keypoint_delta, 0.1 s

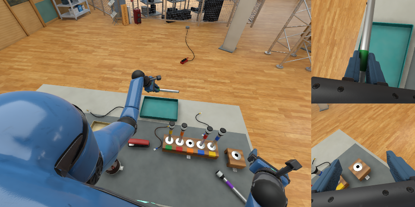R 451 570 190, 62 53 57, 68 0 -74, 94. L 9 663 721, 49 79 37, -5 45 -89, 18. Base. Camera 899, 0 75 66, 100 0 0

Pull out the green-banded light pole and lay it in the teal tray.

L491515504513489497503513469 B500500500
